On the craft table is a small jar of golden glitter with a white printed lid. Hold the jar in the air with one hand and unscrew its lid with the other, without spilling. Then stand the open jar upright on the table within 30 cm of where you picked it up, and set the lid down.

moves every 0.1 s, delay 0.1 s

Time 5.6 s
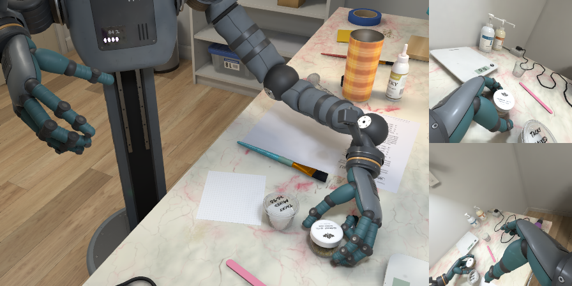C536 R460575378586551501495511401096t515488623i521606624m504606625r487607622l472604602e374595418 L545643379428560465456500590063t515493625i524414626m506415625r490460566l479461560e536621475

Lt500490500i500511500m500512500
Lt500491500i500505500m500505500
Lt500498500i500505500m500505500
Lt500493499i500504499m500505499l500500499
Lt502473493i499514497m500515495r500500497l500500497
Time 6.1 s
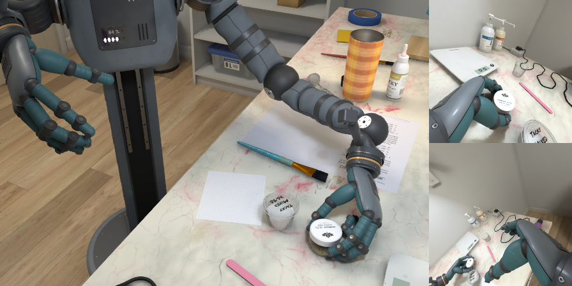C536 R460575378586551501495511401096t515488623i521606624m504606625r487607622l472604602e374595418 L545643379428560465456500590045t515485625i524425626m506424626r490460566l479461560e536621475

Lt504454483i498522494m499523491l501500497
Lt505453481i498522494m499524491r500500497
Lt504455483i498523494m499526491r500500497l501499497
Lt503461487i498520495m500522493
Lt502468490i498516496m500519494r499500497
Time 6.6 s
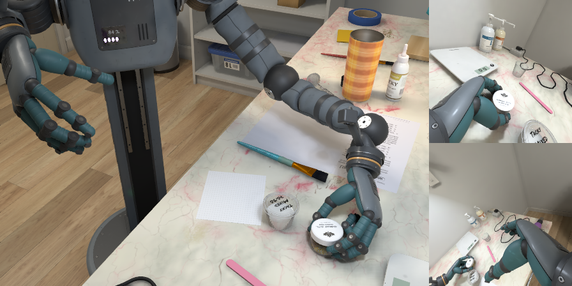C536 R460575378586551501495511401096t515488623i521606624m504606625r487607622l472604602e374595418 L545643379428560465456500590040t516482625i524428625m506425625r491460562l479460555e536621475

Lt501475494i499511498m500514496r499500497l500500498
Lt500483497i499507499m500511498l500500498
L499496501t500489498i500504499m500508498r500499497l500500498
L499489501t500492499i500503500m500507499l500499498
L495478503500502500500t500493499i500502500m499506499
